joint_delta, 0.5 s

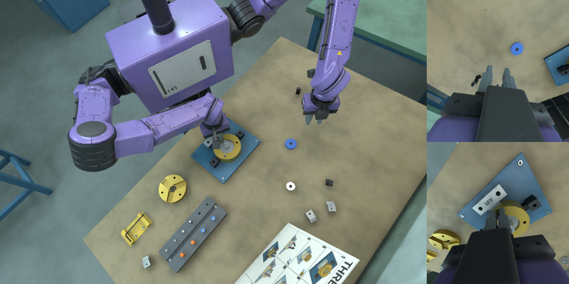R joints 115 9 63 127 -63 -67 -44, 267 11 65, -1 0 -100, 14 99 0, 9. L joints 162 50 7 126 -46 -68 30, 400 311 134, 0 1 -100, -45 -89 -1, 25. Torso joints 785. Base. Camera 678 -67 898, -44 6 -90, 43 89 -15

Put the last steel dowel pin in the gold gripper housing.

R531519525511550481489518 L501500500501500500500500 B500500500
